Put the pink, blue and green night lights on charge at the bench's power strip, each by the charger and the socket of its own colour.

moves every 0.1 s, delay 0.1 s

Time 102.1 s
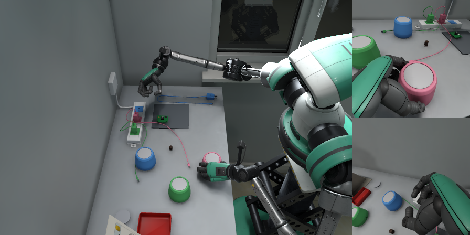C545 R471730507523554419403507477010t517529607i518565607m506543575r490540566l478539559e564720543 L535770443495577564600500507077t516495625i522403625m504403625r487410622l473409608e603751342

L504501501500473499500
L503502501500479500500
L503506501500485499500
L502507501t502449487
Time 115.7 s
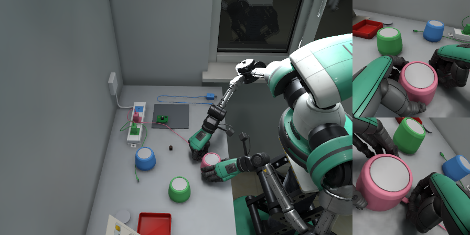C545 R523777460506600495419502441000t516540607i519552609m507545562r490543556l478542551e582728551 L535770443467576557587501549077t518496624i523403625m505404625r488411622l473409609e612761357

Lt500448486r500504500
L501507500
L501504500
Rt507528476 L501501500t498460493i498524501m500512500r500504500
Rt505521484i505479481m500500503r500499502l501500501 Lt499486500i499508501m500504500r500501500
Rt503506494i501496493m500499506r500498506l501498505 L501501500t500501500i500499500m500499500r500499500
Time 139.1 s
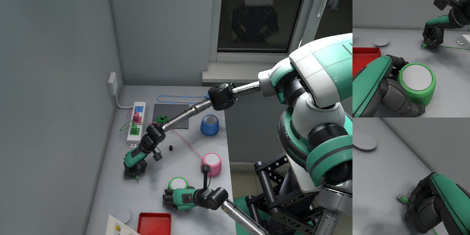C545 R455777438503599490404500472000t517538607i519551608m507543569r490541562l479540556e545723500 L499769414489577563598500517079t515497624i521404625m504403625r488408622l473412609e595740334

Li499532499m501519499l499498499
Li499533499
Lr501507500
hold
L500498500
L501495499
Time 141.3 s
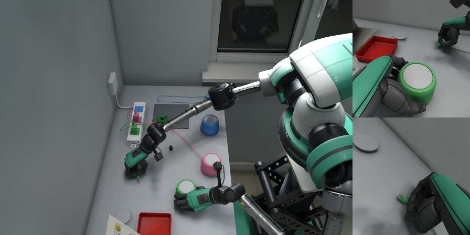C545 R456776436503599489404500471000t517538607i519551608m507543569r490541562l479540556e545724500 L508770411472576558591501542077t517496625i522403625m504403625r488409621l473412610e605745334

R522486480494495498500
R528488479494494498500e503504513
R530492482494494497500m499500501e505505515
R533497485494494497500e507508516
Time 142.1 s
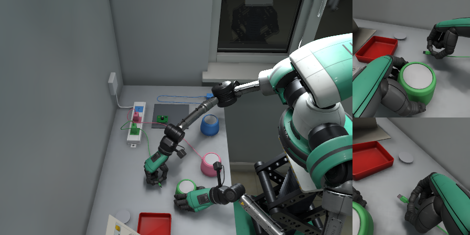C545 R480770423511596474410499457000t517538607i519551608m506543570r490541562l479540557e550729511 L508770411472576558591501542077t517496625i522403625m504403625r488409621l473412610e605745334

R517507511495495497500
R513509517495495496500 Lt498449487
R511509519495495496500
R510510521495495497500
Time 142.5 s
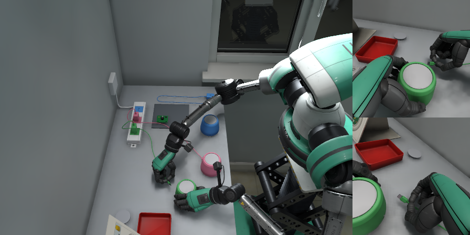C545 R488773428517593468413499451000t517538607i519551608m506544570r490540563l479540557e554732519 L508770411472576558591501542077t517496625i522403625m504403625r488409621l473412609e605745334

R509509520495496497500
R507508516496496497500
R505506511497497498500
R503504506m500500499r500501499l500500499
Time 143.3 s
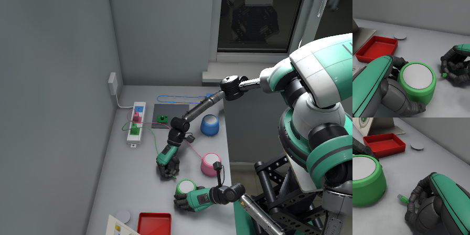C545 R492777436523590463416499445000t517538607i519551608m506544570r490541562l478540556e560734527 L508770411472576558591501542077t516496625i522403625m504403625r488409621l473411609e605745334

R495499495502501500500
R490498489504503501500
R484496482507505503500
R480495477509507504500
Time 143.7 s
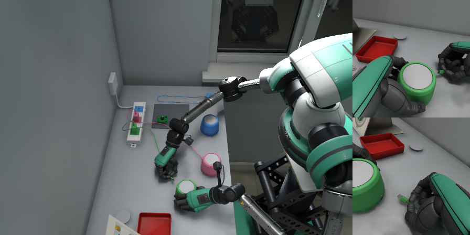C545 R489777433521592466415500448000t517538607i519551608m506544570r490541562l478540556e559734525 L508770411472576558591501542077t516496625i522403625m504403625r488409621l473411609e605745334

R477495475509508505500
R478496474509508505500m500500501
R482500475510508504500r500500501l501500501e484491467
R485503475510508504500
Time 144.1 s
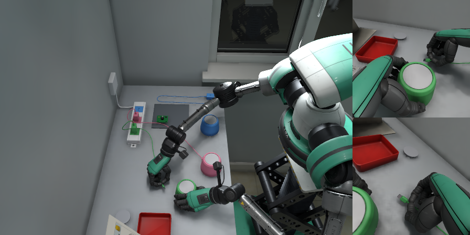C545 R481775424513596476410501457000t517538607i519551608m506544570r490541562l478540556e552732513 L508770411472576558591501542077t516496625i522403625m504403625r488409621l472411609e605745334

R488507476509508504500
R490508477508507504500
R493510483507505504500
R495510489505504503500m500500501 Lt496449487r501507500
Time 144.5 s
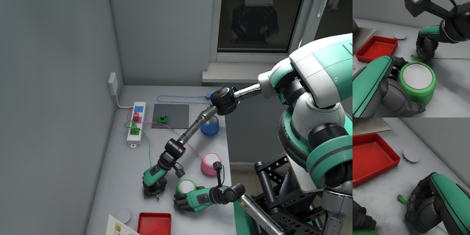C545 R476778415506599488406501466000t517538607i519551608m506544570r490541563l479540557e547729499 L508770411472576558591501542077t516496625i522403625m504403625r488409621l472411609e605745334

R498509495
R499507498
Rt501502498i500499498m500500501r500499501l500499501
Rt501496500i499507500m500500502r500500502
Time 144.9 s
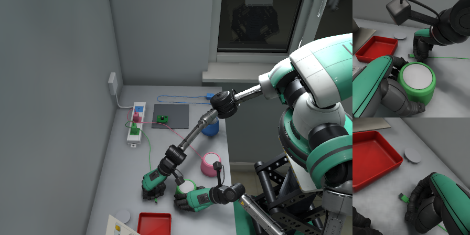C545 R475780413503599490405500469000t517538607i519551608m506543571r490541563l479540557e547729494 L508770411472576558591501542077t516495625i522403625m504403625r488409621l472411609e605745334

Rt500491501i498513500m500500502l500500502
Rt500489502i498513501m500500502r500500502l500500502
Rt500489503i498511501
Rt500492501i499508501m500500501
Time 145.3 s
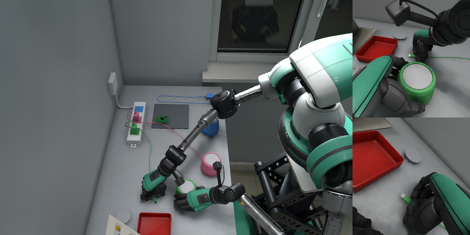C545 R475780412503599490405500469006t517532606i518563607m506543573r490541565l479539559e547729493 L508770411472576559591501542077t516495625i522403625m504403625r488409621l472410609e605745334

hold
Ri500502500
R500503501t501505499i501494499m500500499r500500499l500500499
R500502501t501513496i502487495m500500497r499500497l500500497
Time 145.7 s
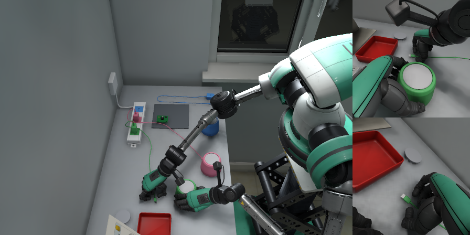C545 R475780412503599490405500469013t517527605i517568607m506543574r491541566l479539560e547729493 L508770411472576559591501542077t516496625i522403625m504403625r488409621l472410609e605745334

R500500500t502520492i503481491l501500497
R499498500t502515494i503487494m500500497r500500497l501501497
R499497500t499489504i498510506m500500502r500500502l500500502
R499498500t499486505i498513506r500500502l500500502
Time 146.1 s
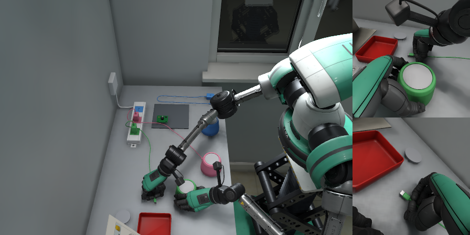C545 R475780413504599490405501469000t519540602i520555603m506543570r490541562l479540556e547729493 L508770411472576559591501542077t516496625i522403625m504403625r488409621l472410609e605745334

R500498500t499486504i497513505m500500503r500500502
Rt500496502i499503501r500500502l500500502
Rt500501500l500500501
R499500500i500498499
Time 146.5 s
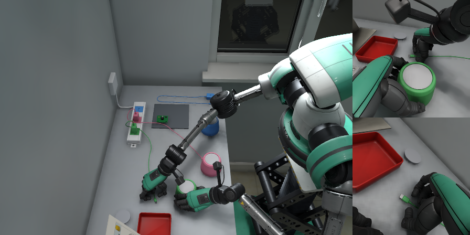C545 R475779413504599490405500469013t518527607i518567608m506543574r490540566l478539559e547729494 L508770411472576559591501542077t516496625i522403625m504403625r488409621l472410609e605745334

hold
R499500500
hold
hold
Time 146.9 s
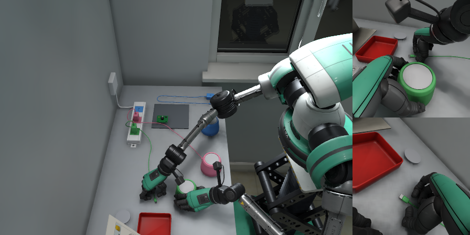C545 R475779413504599490405501469011t518529606i518566608m506543574r490540566l478539559e547729494 L508770411472576559591501542077t516496625i522403625m504403625r488409621l472410609e605745334

hold
R499501500
hold
hold
hold
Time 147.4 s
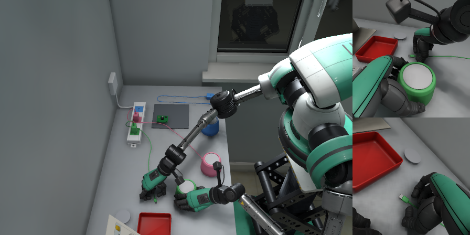C545 R475779413504599490405501469011t518529606i518566608m506543574r490540566l478539559e547729494 L508770411472576559591501542077t516496625i522403625m504403625r488409621l472410609e605745334

R499502500500503500500
R499503501500507500500
R500504501500509500500
R500504501500508500500
R500503500500505500500
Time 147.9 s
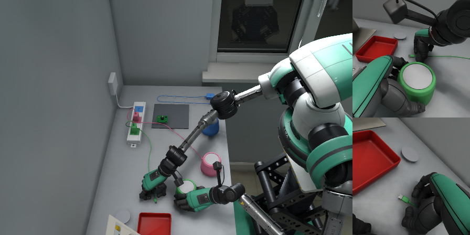C545 R474780413503599490403500476010t517529606i518566607m506543574r490540566l478539559e547729493 L508770411472576559591501542077t516496625i522403625m504403625r488409621l472410609e605745334

hold
hold
Ri500499501
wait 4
Rt501499501
hold
hold
Ri499501500
hold
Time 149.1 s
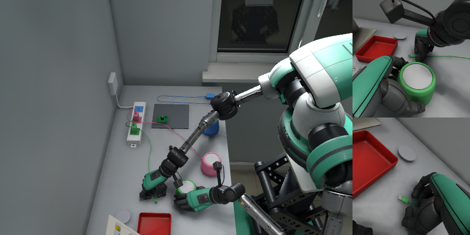C545 R474780413502599490402500481010t518529606i517565608m506543574r490540566l478539559e547730492 L508770411472576559591501542077t516496625i522403625m504403625r488409621l472410609e605745334

hold
Rt500499501
hold
Lt495450487m501519499r501508501
hold
hold
hold
Lr501507500
hold
hold
hold
Rt500498501
hold
Ri500500501
hold
hold
hold
Ri499501501 Lt497449487
hold
hold
hold
hold
hold
hold
Rt499499501
Ri499501500
hold
hold
Rt500499501
hold
hold
hold
hold
Rt500499500
hold
hold
Lt498450487
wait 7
R500502501t501500500i500500501
R500501501
R500498500
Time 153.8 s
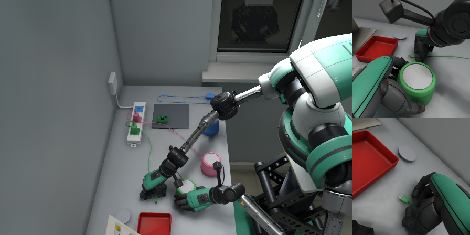C545 R475780413502599490402500481011t518529606i517565608m506543574r490540566l478539559e547730492 L508770411472576559591501542078t515496624i522404625m505403625r489409622l472410609e605745334

R499494500
R499491500t499500500
R499490500i500500499
hold
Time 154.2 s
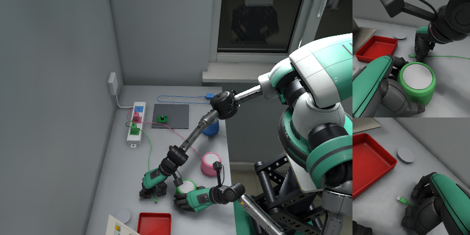C545 R475778413502599490402500480011t518529606i517565609m506543574r490540566l478539559e547729493 L508770411472576559591501542078t515496624i522404625m505403625r489409622l472410609e605745334

hold
hold
hold
Lt499450488
hold
hold
R500500500
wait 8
Rt500497500i500503500
hold
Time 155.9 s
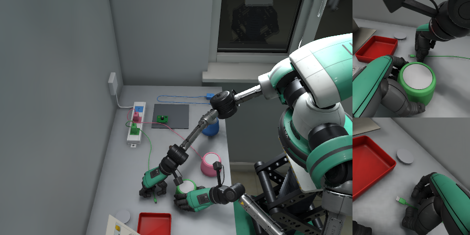C545 R475776413502599490402500480010t517529606i518565608m506543574r490540566l478539559e547729493 L508770411472576559591501542078t515496624i522404625m505403625r489409622l472410609e605745334

hold
hold
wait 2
R499504499t500503500i500497500
R500508499t500502499i500498499r500500499
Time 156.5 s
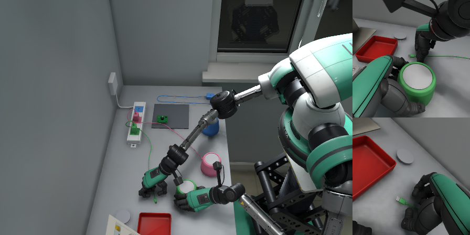C545 R475776413502599490402500480015t517526606i517568608m506543574r490540566l478539559e547729493 L508770411472576559591501542078t516496624i522404625m505403625r489409622l472410609e605745334

R500509500t500501500i500498500r500499500
R500507500i500499500r500499500
R499506500t500502500i500497499m500500498r500500498l501500498
R499506500t500499500i500499500m500500501r500501500l501500500
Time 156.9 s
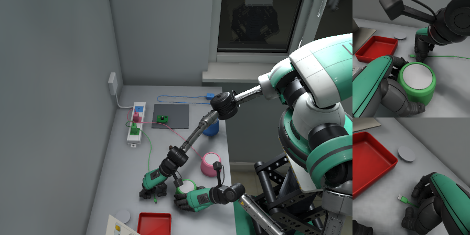C545 R475779413502599490402500480012t517528606i517566607m506543574r490540566l478539559e547730493 L508770411472576559591501542078t516496624i522404625m505403625r489409622l472410609e605745334

R499504500t500502500i500498500m500500499r500501499l501500500
Rt500501500i500501501m500500501r500500501l500500501
Ri500499500
Rt500503499i500497499m500500498r500500498l500500498
Rt500502500i500498500m500500497r500500497
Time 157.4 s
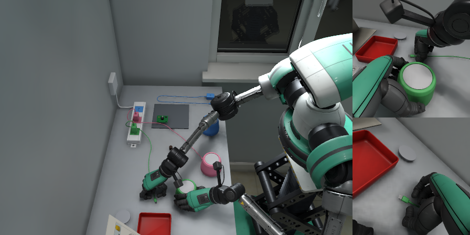C545 R475780413502599490402500480009t517530605i518564607m507543574r490540566l479539559e548730492 L508770411472576559591501542078t516496624i522404625m505403625r489409622l472410609e605745334

R500503500m500500497r500500497l500500497
R500504500i500498500m500500498r500501498
Rt500502500i500497500m500500497r500501498l500501498
Rm500500497r500500497l501501498 Lt500450488
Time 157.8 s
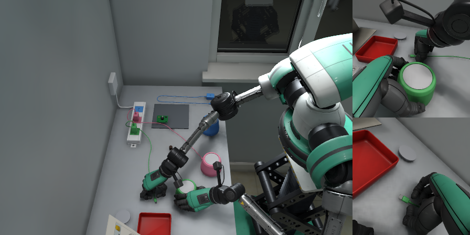C545 R475780413502599490402500480005t517532605i518561606m507543570r490541562l479540556e548730492 L508770411472576558591501542078t516496624i522404625m505403625r489409622l472410609e605745334

Rt501503500i500498500m500500497r500500497l501501498
Ri500498500l500501498
Rm500501498r500501498
Rt500502500i500498500
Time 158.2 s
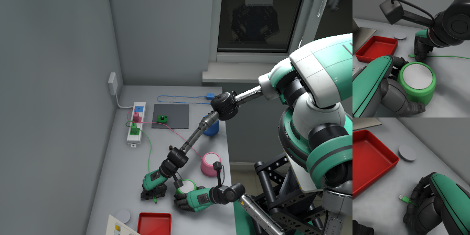C545 R475781413502599490402500480001t518534604i519558606m507543566r490541559l479541553e548730492 L508770411472576558591501542078t516496624i522404625m505403625r489409622l472410609e605745334

Rt500503500i500497500m500501498r499501499l500500499
Rt500504500i500497500r499501499
R500502501i500497500m500501498r500501498l500500499
Rt500503500i500497500
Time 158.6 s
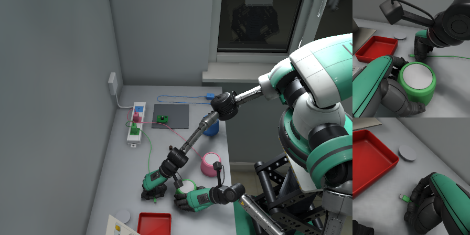C545 R475781413502599490402500480000t518538604i519555605m507544564r490542557l478541552e548730492 L508770411472576558591501542078t516496624i522404625m505403625r489409622l472410609e605745334

Rt500503500r500501499
Rt500501500i500499500m500500501
Rt500501500m500499502r500500502l501500501
Ri500498500m500499503r500499502
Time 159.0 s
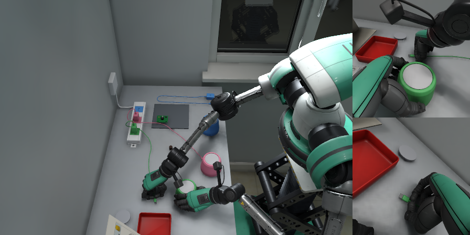C545 R475781413502599490402500480000t518539605i519554606m507545563r490543556l478541552e548730492 L508770411472576558591501542078t516496624i522404625m505403625r489409622l472410609e605745334

Rr500499502l501499502
Rm500500502r500499502
R500503500t500502500m500500503r500499503l500499502
Rm500500504r500499503l500499503
hold
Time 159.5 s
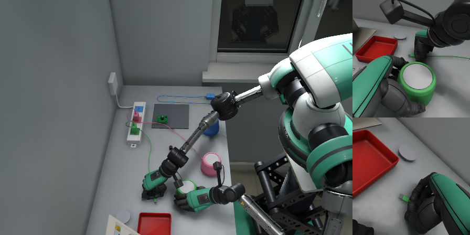C545 R475780413502599490402500480000t518539605i519554606m507544568r490541560l479540555e548730492 L508770411472576558591501542078t516496624i522404625m505403625r489409622l472410609e605745334

Rr500500502
R500502500m500500501
R500501500e499497502
R499498500
R499494500
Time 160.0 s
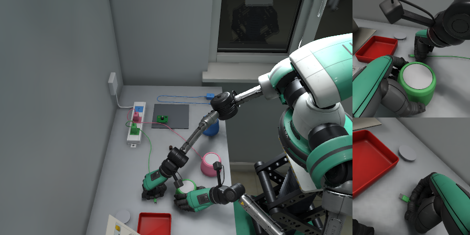C545 R475780413502599490402500480000t518539605i519554607m507544570r490541563l479539556e548730492 L508770411472576558591501542078t516496624i522404625m505403625r489409622l472410609e605745334

R499491500t500502499i500497499
R500491500t500503499
R500494500i501496498m500500499r500500499
Rt501504498i501495498l500501499
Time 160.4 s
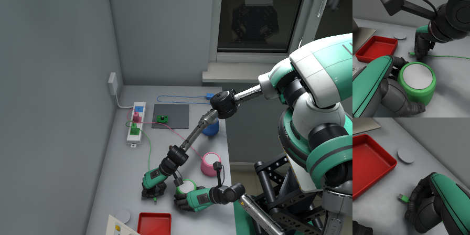C545 R475777413502599490402500480000t518540606i519554607m507544570r490541563l479539556e547728493 L508770411472576558591501542078t516496624i522404625m505403625r489409622l472410609e605745334

Rt501505497m500500498r500500498
Rt501506497i501494497l500501498
R499500501499500500500t500507496m500500498r500501498
R502499505498498499500i501493496
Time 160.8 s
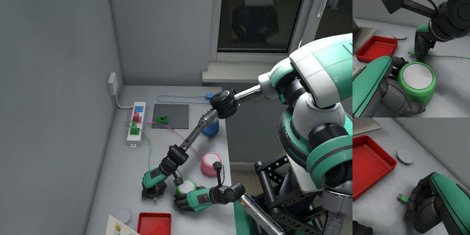C545 R475777413502599490402500480000t518540606i519553607m507544568r490541561l478541555e547728493 L508770411472576559591501542078t516496624i522404625m505403625r489409622l472410609e605745334

R505497511496495499500t501508496i502492496
R508495519493492498500t501509495i502492495m500500499r500500499l501500499
R510494524490489497500
R512496525490489497500t501511494i499491494m500501498r499500499
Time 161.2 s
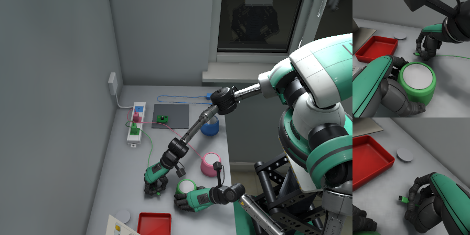C545 R477775418505598483404500473000t518540606i522553607m507544567r490542559l479541554e548730500 L508770411472576559591501542078t516496624i522404625m505403625r489409622l472410609e605745334

R512498522491490497500
R513502520492492497500t502512493i500490493m499500500
R513504518493492497500i502489493
R513506517494493497500t503513492i502488493
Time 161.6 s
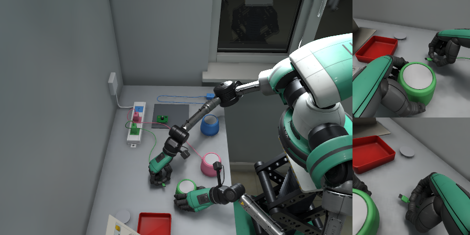C545 R483775427511595472408499460000t516540606i519553607m506544566r490542559l479541553e553732515 L508770411472576559591501542078t516496624i522404625m505403625r489409622l472410609e605745334

R512506517494493497500m500500499r500501499l500500499
R512506518494493496500t503514491i502487492r500501498l500501498
R512506517494493496500m500501498e509498519
R510505513495494497500i502487491r500501498
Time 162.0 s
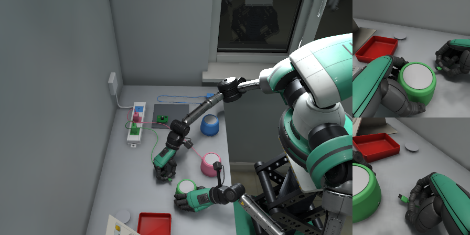C545 R489777433519592466413500451000t517540606i520552608m506544565r490542557l478541552e558733523 L508770411472576559591501542078t516496624i522404625m505403625r489409622l472410609e605745334

R507504510497495498500
R503502505
hold
Lt498450487i498533498
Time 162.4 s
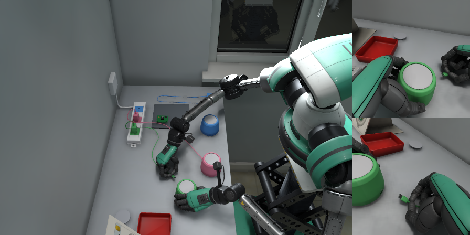C545 R491778437522590463416499446000t516540606i519552608m506545564r490543556l478542551e560733528 L508770411472576558591501542078t516496624i522404625m505403625r489409622l472410609e605745334

hold
R500500499501500500500
R503500496507500502500
R505500492515500504500
R506500490519500505500t503516490i503486491m500500499
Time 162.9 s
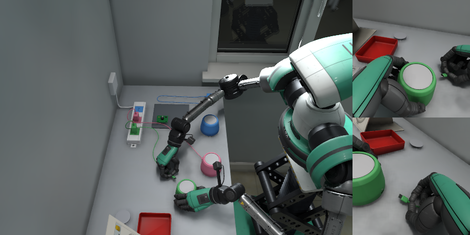C545 R492778436521593469416501446000t516540606i519552608m506545564r490543556l478542551e559732528 L508770411472576558591501542078t516496624i522404625m505403625r489409622l472410609e605745334

R505500490520500505500
R505500491518500505500t503515491i503487492l500500499
R505499491515500504500i503487491
R505500492
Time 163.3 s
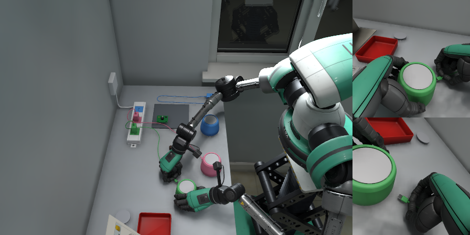C545 R494778433514599494415509448000t516540607i519552608m506545563r490543556l478542551e554730521 L508770411472576559591501542078t516496624i522404625m505403625r489409622l472410609e605745334

R504500493
R502500496501499500500
hold
R499500500500500500500
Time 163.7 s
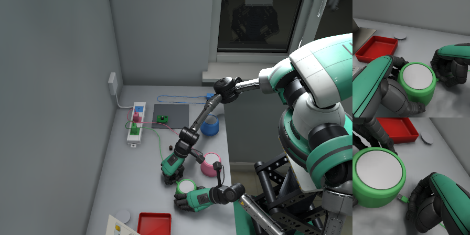C545 R496778431513599500415511448000t516540607i519552608m506545563r490543556l478542550e552730518 L508770411472576558591501542077t516496624i522404625m505403625r489409622l472410609e605745334

hold
hold
R501500499500501501500
R501500498
R502500497
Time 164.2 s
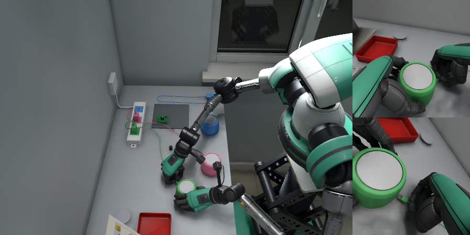C545 R496778431512599499415510449000t516540607i519552608m506545563r490543556l478542550e552730518 L508770411472576559591501542078t516496624i522404625m505403625r489409622l472410609e605745334

R501500497500501500500
R502500497
R502500496
R502498496 L500507501
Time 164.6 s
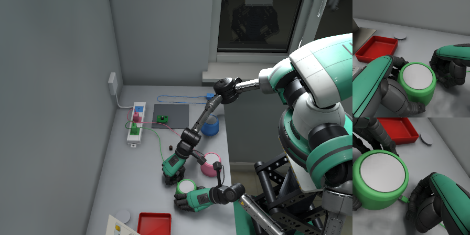C545 R497778430512599499414510450000t516540607i519552608m506545563r490543556l478542550e553730518 L508770411472576558591501542078t516496624i522404625m505403625r489409622l472410609e605745334

R502497495t504518488i504484489 L500507502
Rt504521485i504482486
R502499496t505523482i505479483
R502499496t506526479i506477480
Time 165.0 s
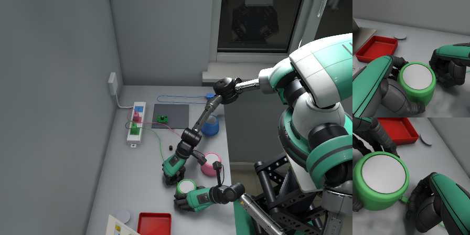C545 R497777430512599499414510450000t516540607i519552608m506545563r490543556l478542550e552730517 L508770411472576558591501542078t515496624i522404625m505403625r489409622l472410609e605745334

Rt507528477i507475478
Rt507529475i507474476
R502498495 L500507503
R503498494 L500507504
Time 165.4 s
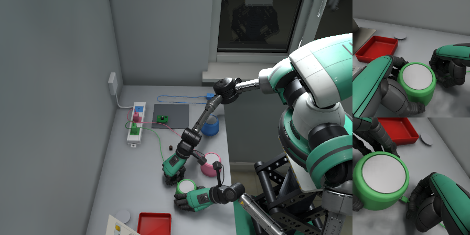C545 R497777430512599499414510450000t516541607i519553609m506545563r490543556l478542550e552730517 L508770411472576558591501542078t515496624i522404625m505403625r489409622l472410609e605745334

R506498491 L499507506
R509498488 L499507509
R511498485 L498507510t505447487i499530499m500517499r500506500
R510498485 L498507511
